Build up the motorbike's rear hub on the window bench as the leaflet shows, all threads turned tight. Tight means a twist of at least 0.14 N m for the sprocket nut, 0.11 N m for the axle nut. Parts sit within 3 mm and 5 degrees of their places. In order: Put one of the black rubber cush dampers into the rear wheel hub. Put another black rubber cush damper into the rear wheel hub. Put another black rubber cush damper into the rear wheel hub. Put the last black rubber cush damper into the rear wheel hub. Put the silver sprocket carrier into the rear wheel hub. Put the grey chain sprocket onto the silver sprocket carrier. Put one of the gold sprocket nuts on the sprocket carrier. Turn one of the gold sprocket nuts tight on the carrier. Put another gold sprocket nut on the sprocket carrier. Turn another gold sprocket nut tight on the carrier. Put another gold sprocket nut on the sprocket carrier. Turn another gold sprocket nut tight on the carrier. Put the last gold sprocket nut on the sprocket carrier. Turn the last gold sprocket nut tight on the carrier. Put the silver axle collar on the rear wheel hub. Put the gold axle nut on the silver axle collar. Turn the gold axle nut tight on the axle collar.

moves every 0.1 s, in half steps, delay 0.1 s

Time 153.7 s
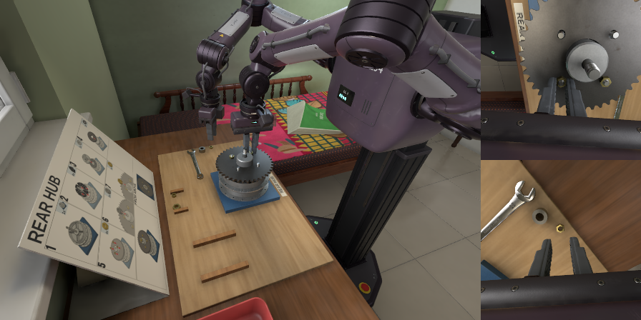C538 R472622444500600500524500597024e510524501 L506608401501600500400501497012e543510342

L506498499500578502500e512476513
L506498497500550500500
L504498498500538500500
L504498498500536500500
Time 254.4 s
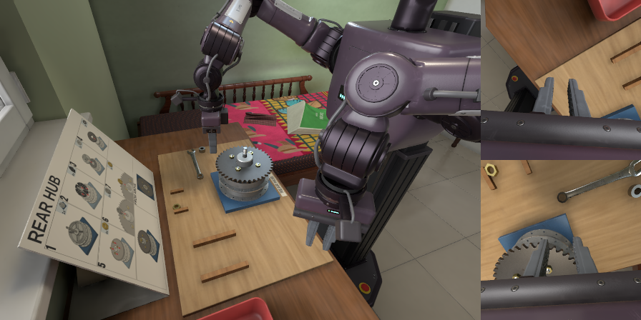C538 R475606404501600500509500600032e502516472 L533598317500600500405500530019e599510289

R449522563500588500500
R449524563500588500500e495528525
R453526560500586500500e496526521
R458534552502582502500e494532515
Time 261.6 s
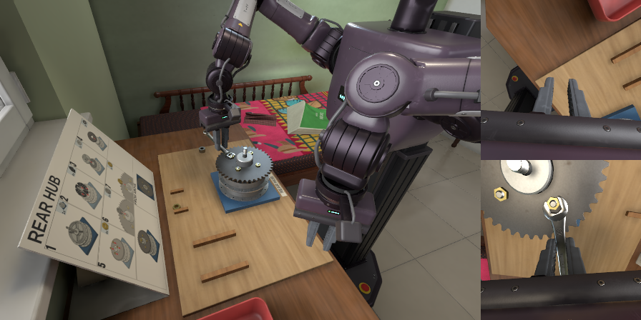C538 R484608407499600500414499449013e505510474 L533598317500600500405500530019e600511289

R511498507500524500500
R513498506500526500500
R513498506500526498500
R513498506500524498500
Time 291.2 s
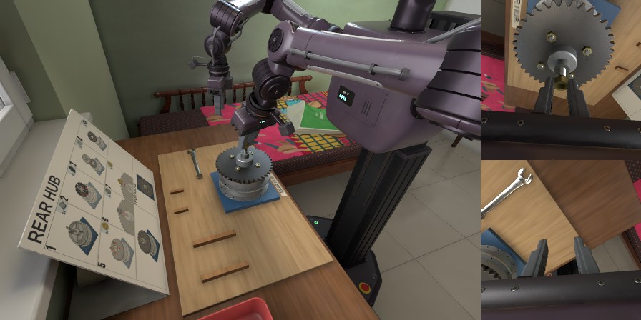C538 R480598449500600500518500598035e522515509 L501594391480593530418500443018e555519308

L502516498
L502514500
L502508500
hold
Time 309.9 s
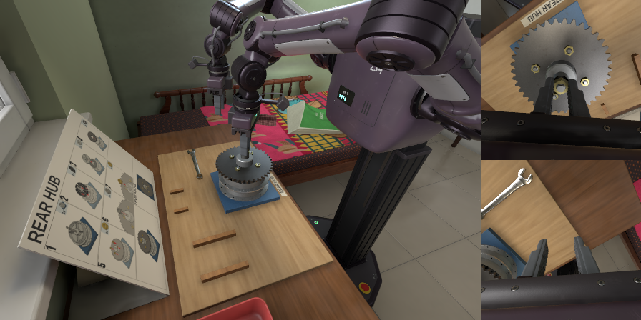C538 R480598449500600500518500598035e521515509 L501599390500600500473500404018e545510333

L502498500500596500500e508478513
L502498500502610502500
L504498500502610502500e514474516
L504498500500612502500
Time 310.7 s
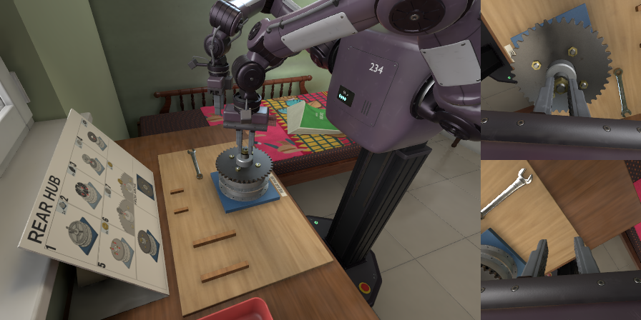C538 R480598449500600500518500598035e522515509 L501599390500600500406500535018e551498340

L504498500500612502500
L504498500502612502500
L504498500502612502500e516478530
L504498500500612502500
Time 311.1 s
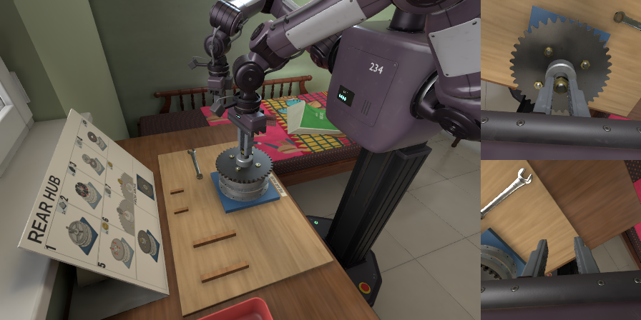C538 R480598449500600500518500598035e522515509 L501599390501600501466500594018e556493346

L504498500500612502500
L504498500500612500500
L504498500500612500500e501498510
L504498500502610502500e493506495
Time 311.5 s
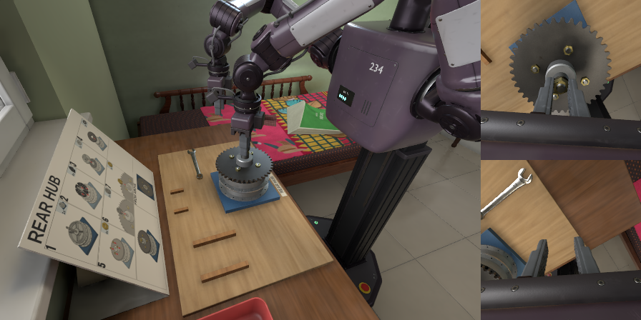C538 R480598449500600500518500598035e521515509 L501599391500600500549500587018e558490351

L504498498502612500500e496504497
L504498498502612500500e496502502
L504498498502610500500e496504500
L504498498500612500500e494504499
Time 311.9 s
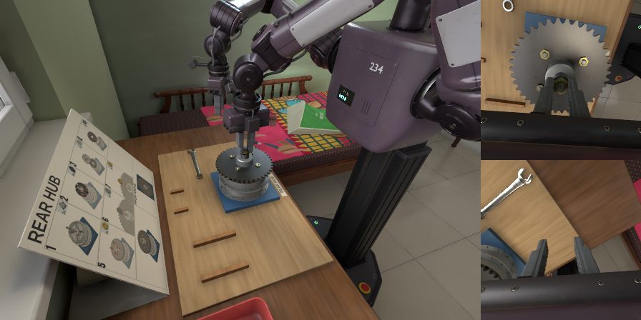C538 R480598449500600500518500598035e521515509 L501599391500600500598500520018e558489350

L504498498500612502510e496504500
L504498498502612502507e496504500
L504498500500596500500e494506497
L504498500500516500500
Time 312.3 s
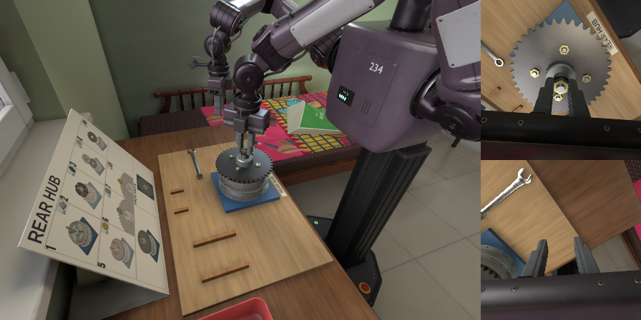C538 R480598449500600500518500598035e521515509 L501600391500600500582500442028e558490350

L502498498500432500500
L502500498500394500500
L502500500500388500500
L502498500500388500500
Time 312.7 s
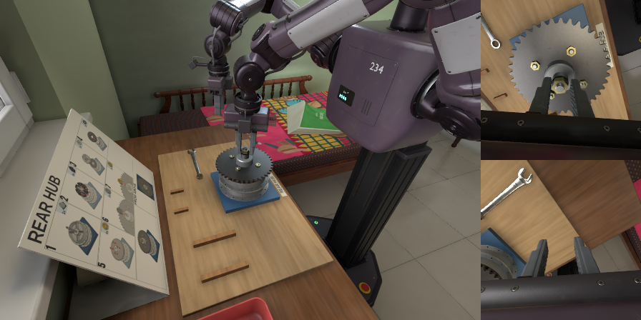C538 R480598449500600500518500598035e521515509 L501600390500600500600500506025e554494344

L502498500500388500500
L502500500500388500500
L504500498500388498500
L504498498500388498500
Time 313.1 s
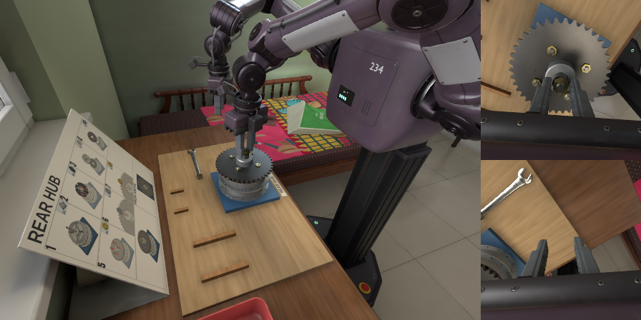C538 R480598449500600500518500598035e521515509 L501600390501600501560499580025e550501338

L502498500500390500500
L502500500500390500500e487522492
L504500500498388500500
L504498500498388500500e487522494
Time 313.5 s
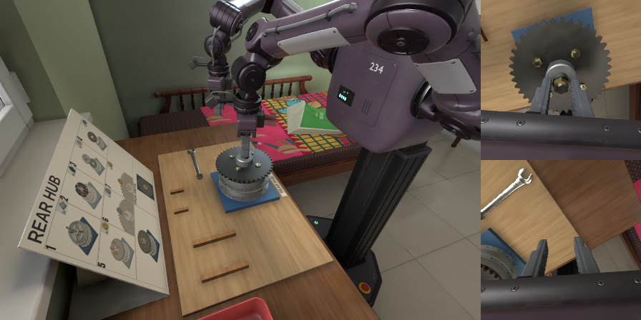C538 R480598449500600500518500598035e521515509 L501600391500600500479500598025e547506334

L502498498500388500500
L502498498500388500500e494514497
L504500500500388498500e496506502
L504500500500390498500e497502504
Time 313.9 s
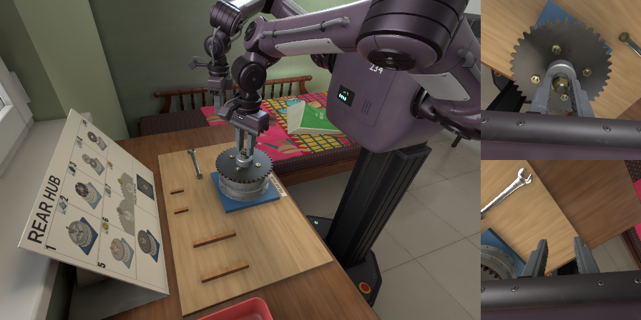C538 R480598449500600500518500598035e521515509 L501599390500600500412500548025e546509333

L504500500500388500500e500498504
L502498498500388500500e500498504
L502498500500388500500e498502502
L504498500500388498500e499498504
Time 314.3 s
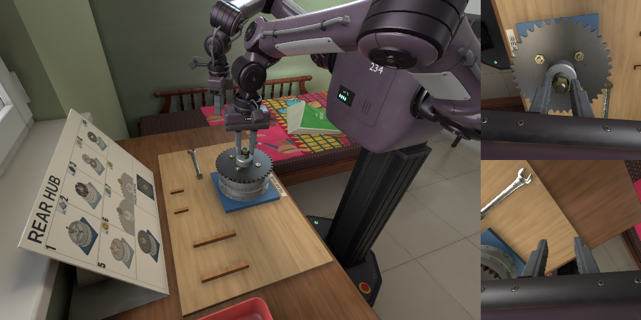C538 R480598449500600500518500598035e521515509 L501599390500600500407500464025e546509333

L504500500500390498484e496504502
L502498498500388500500e498502502
L502498498500394500500e498504500
L504498498500436500500
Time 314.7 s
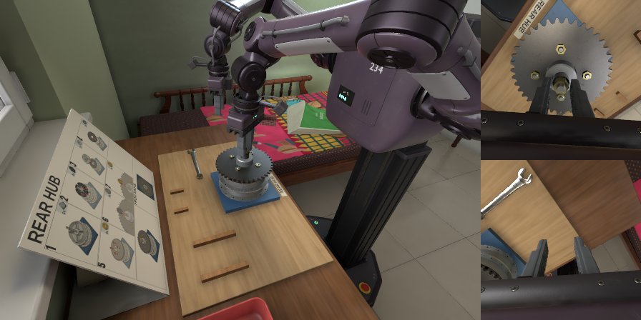C538 R480598449500600500518500598035e521515509 L501599390500600500464500407021e546509333

L504500500500478500500
hold
hold
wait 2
L504500500500548500500
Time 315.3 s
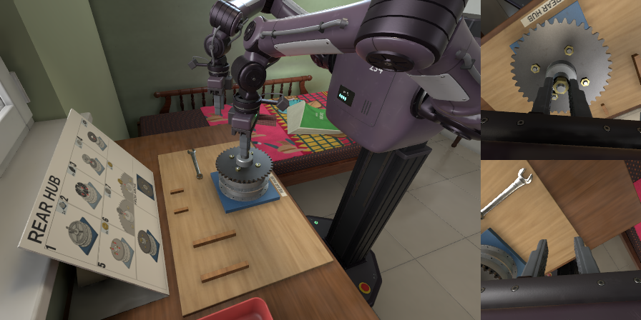C538 R480598449500600500518500598035e521515509 L501599390500600500473500404021e545510333

L504500500500596500500e510478513
L504500500500612502500
L504500500500612502500e512472517
L504500500500612500500
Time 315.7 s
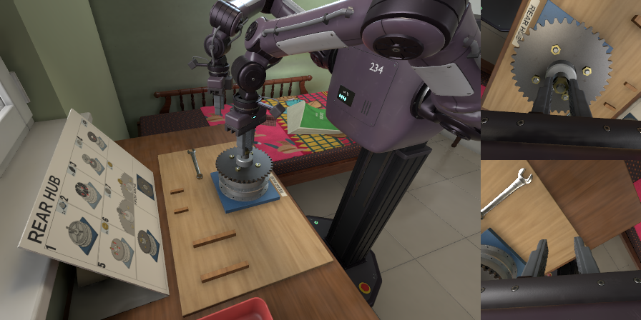C538 R480598449500600500518500598035e521515509 L501599390500600500418500443021e548504336

L504500500500612500500
L504500500500612500500e515474524
L504500500500612502500
L504500500500612502500
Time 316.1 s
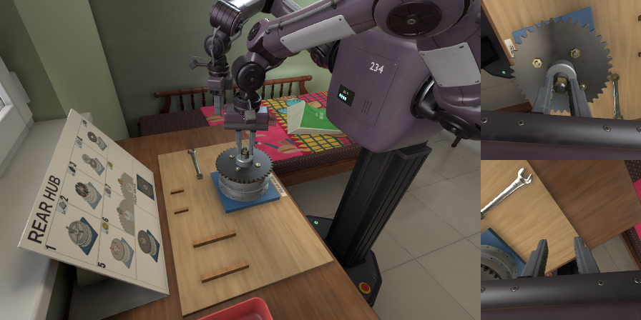C538 R480598449500600500518500598035e521515509 L501600390500600500403500525021e551498340

L504500500500612500500e516476528
L504500500502612500500
L504500500502612502500
L504500500500612502500e516478532
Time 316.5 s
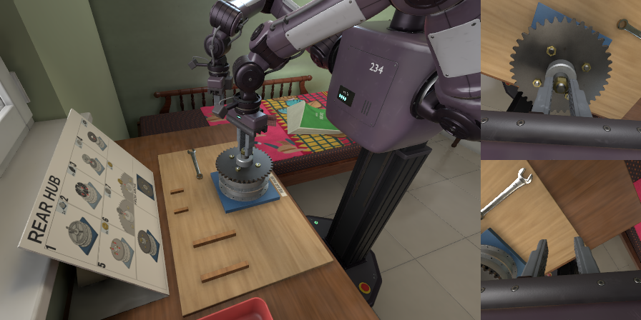C538 R480598449500600500518500598035e521515509 L501600390501600501456500590021e555493345

L504500500500612502500
L504500500500612500500e507490521
L504500500500612500500e499500506
L504500500500610500500e498502502
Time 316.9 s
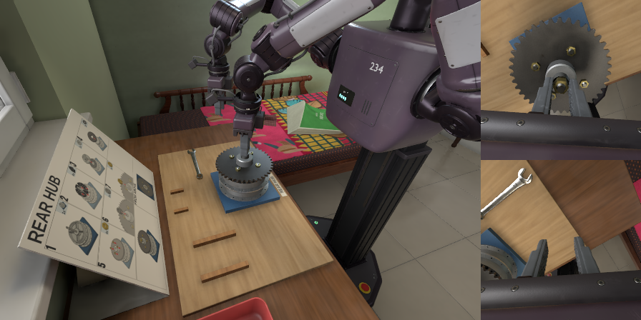C538 R480598449500600500518500598035e521515509 L501600391500600500539500592021e558490350

L504500500502612500500e498502502
L504500500502612500500e496504500
L504500500500612502500e494504499
L504500500500612502500e494504497
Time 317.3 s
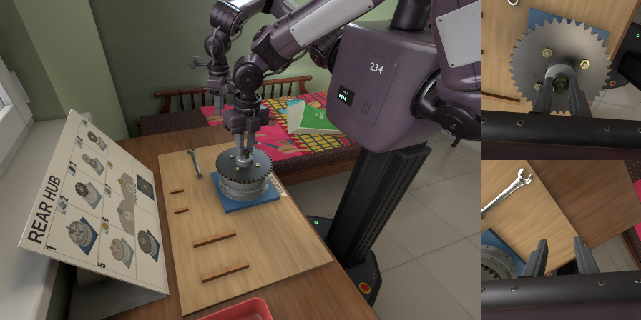C538 R480598449500600500518500598035e521515509 L501600391500600500595500530021e558490350

L504500500502612500510e496502502
L504500500502612500504e496504502
L504500500500596500500e493508495
L504500500500516500500
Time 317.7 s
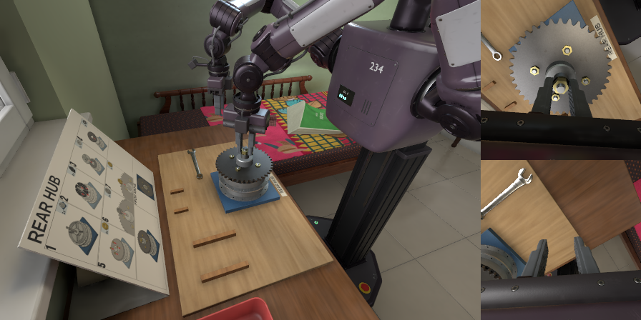C538 R480598449500600500518500598035e521515509 L501600391500600500586500449021e558490350

L504500500500432500500
L502498498500394500500
L502498498500386500500
L500498498500386500500
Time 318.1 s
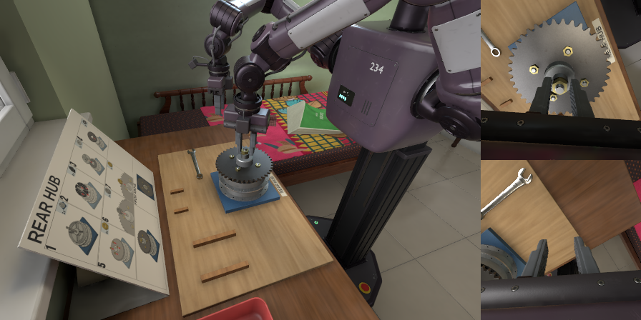C538 R480598449500600500518500598035e521515509 L501600390500600501600500495025e554494344

L502498500500388500500
L502498500500388500500
L502498500500390500500
L504498500500390498500
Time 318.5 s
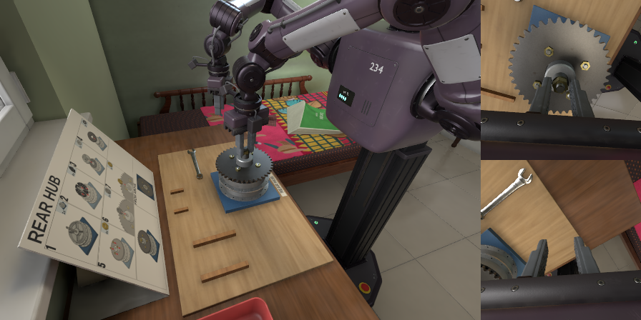C538 R480598449500600500518500598035e521515509 L501600390500600501569499573025e550501338

L502500498500388498500
L502500498498388500500e485524492
L504500500498388500500e492514497
L504498500500388500500
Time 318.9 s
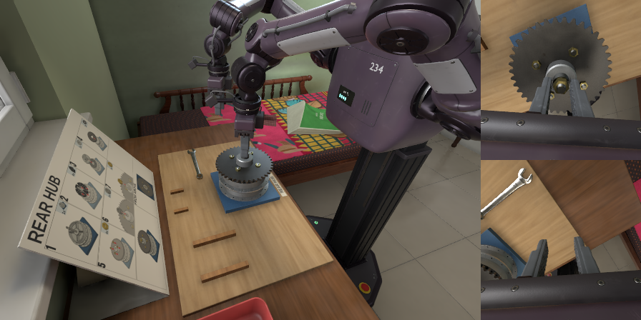C538 R480598449500600500518500598035e521515509 L501600390500600500490500599025e547506335

L502498498500388500500
L502498500500388500500e492514499
L504500500500390498500e497504504
L504500500500390498500e496504502
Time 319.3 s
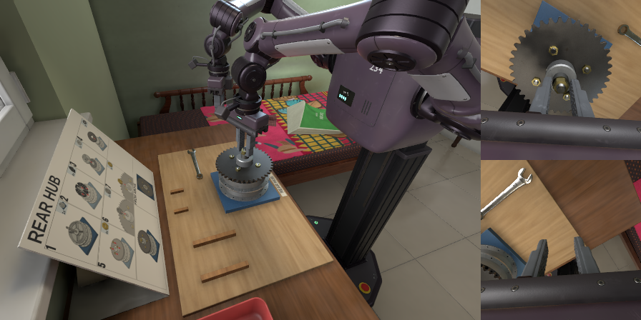C538 R480598449500600500518500598035e521515509 L501600390500600501418500557025e546509333

L504498500500388500500e499498504
L502498498500386500500e498502502
L504500498500388500500e498504502
L504500500500388498500e499502504
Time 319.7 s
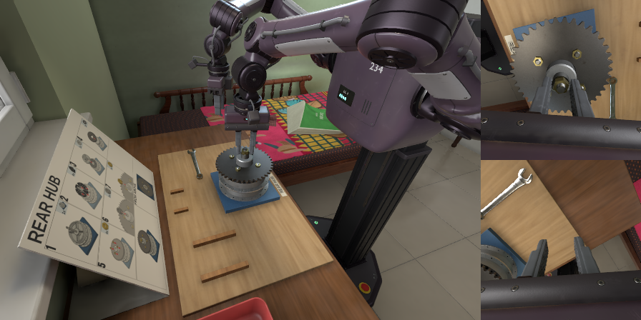C538 R480598449500600500518500598035e521515509 L501600390500600501403500475025e546510333

L502498500500388498484e497500504
L502498500500388500500e499498504
L504498500500396500500e498502502
L504498498500436500500
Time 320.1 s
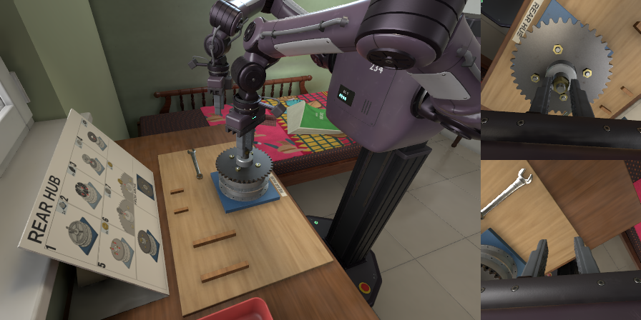C538 R480598449500600500518500598035e521515509 L501600391500600500455500411020e546509333

hold
hold
hold
hold
hold
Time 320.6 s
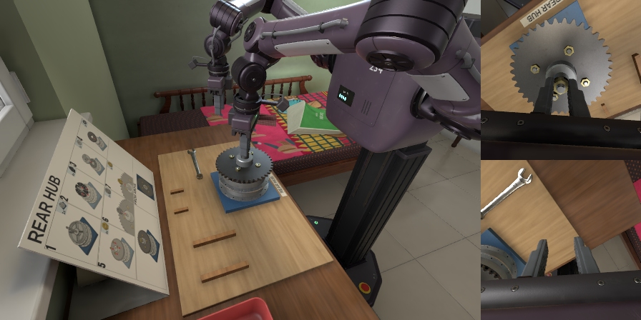C538 R480598449500600500518500598035e521515509 L501600390500600500472500404018e545510333

L504498500500548500500
L504500500500596500500e508478515
L504500500502610500500
L504500500500610500500e512474519
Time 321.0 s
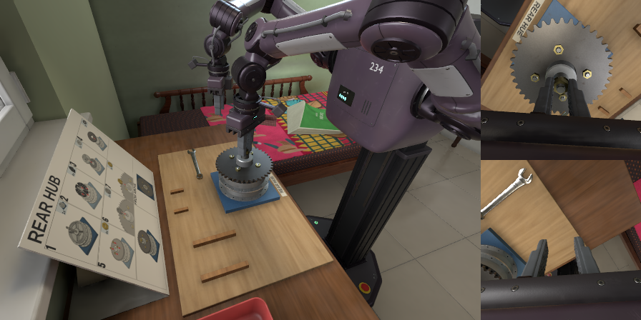C538 R480598449500600500518500598035e521515509 L501600390500600500425501434018e547506335

L504500500500612502500
L504500500500614502500e515474520
L504498500500614500500
L504498498500466500500
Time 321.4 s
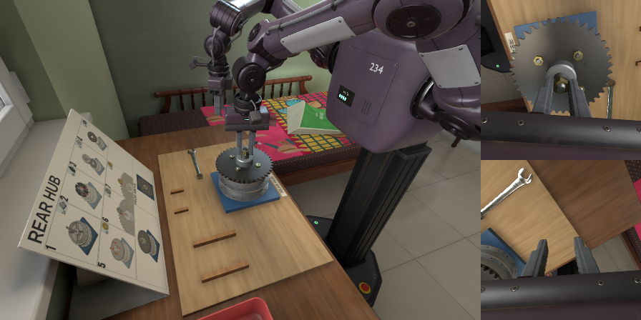C538 R480598449500600500518500598035e521515509 L501600390500600500401500513021e550500339

hold
hold
L504498498
hold
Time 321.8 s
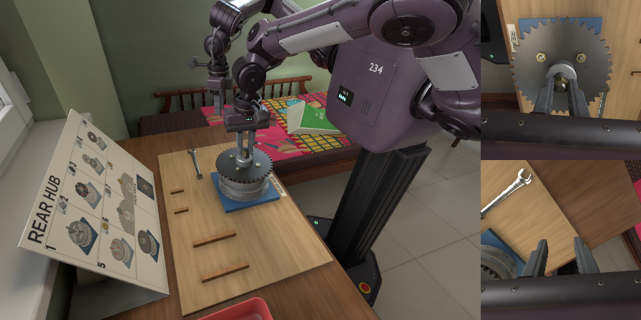C538 R480598449500600500518500598035e522515509 L501600391500600500403500477018e549503336

L504498498500506500500
L504498498500520500500
L504498498498534500500e504488516
L502498498498542500500
L502498500500542500500
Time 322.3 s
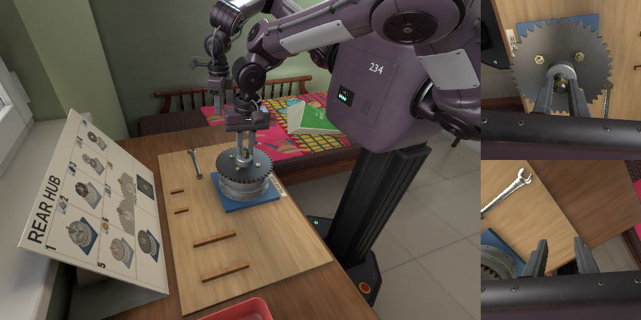C538 R480598449500600500518500598035e521515509 L501600390500600500400500493020e550501338

L504498500500540500500
L504498498500540500500
L504498500500540500500
L504498500500540500500
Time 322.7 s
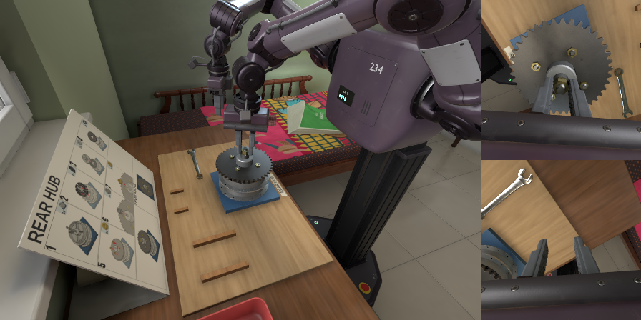C538 R480598449500600500518500598035e521515509 L501600390500600500403500523021e551499340

L504498500500540500500e506488513
L504498498500532500500
L504498498502516500500
hold
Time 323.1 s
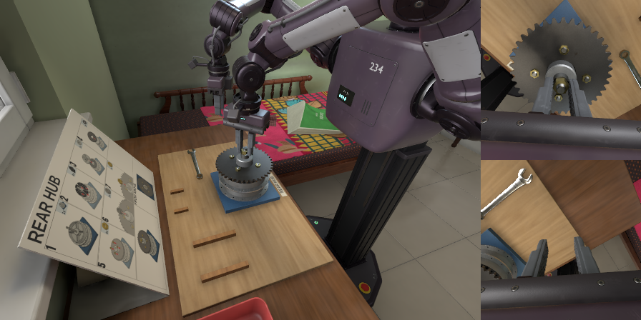C538 R480598449500600500518500598035e521515509 L501600390500600500412500547020e552497341

L504498498500500500500
hold
L504498498500500500510
L504498498500500500506
hold
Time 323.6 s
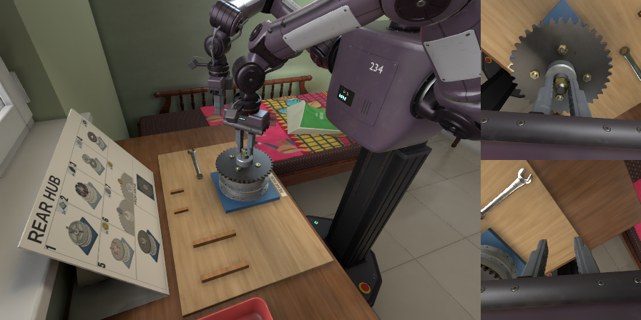C538 R480598449500600500518500598035e521515509 L501600390500600500412500548020e552497341

hold
L504492498
L505472493
L512456480500500500524
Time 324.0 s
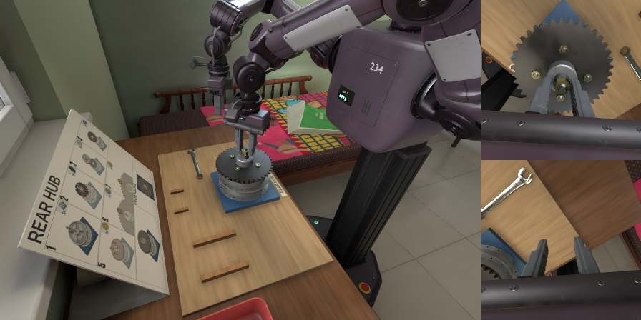C538 R480598449500600500518500598035e521515509 L501599390500600500412500548026e553496340

L528454450
L541456424e556470445
L549464409
L549472407
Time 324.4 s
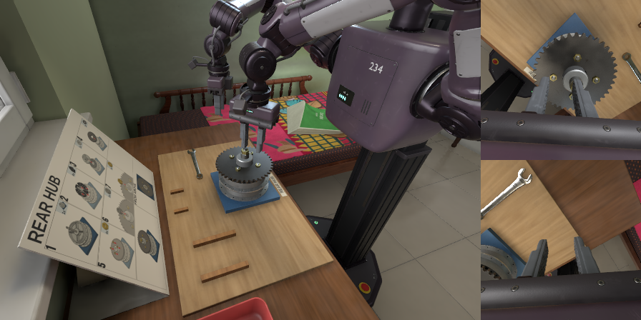C538 R480598449500600500518500598035e521515509 L507589378500600500412500548046e565490328

L548476414
L541478424
L531484444e538504461
L520490465e517510472
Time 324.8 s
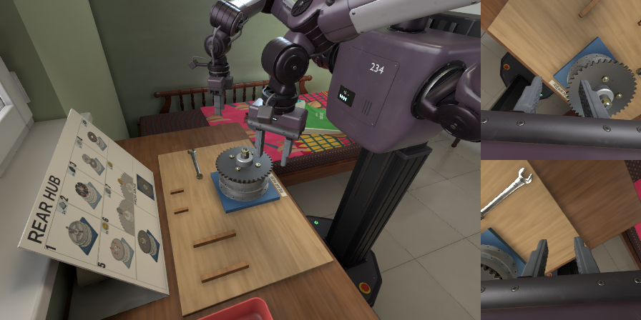C538 R480598449500600500518500598035e521515509 L517584360500600500412500548050e578489316

L510496485e503508488
L503498496
hold
hold
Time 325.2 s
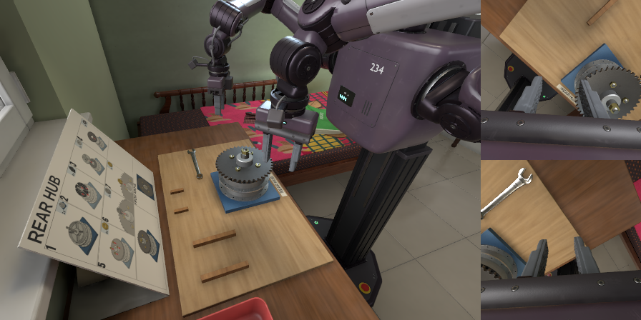C538 R480598449500600500518500598035e522515509 L518583357500600500412500548050e579490314

hold
hold
hold
hold
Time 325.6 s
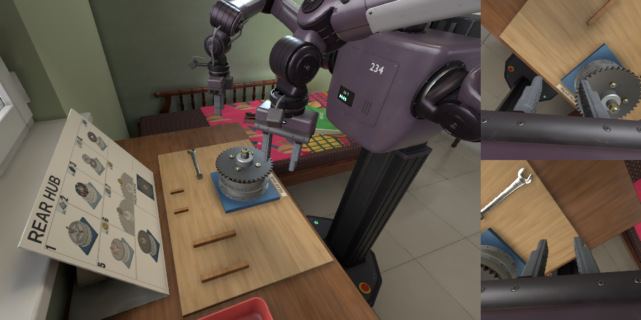C538 R480598449500600500518500598035e522515509 L518583357500600500412500548050e579490314

hold
hold
hold
hold
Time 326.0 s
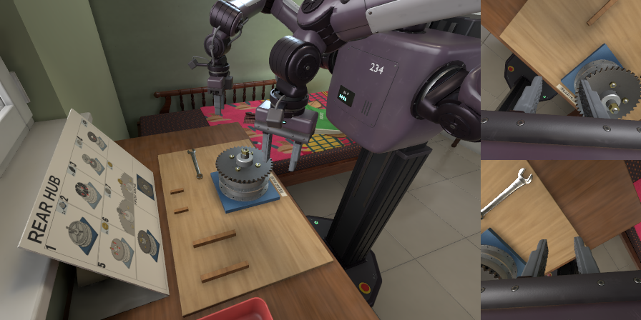C538 R480598449500600500518500598035e522515509 L518583357500600500412500548050e579490314

done
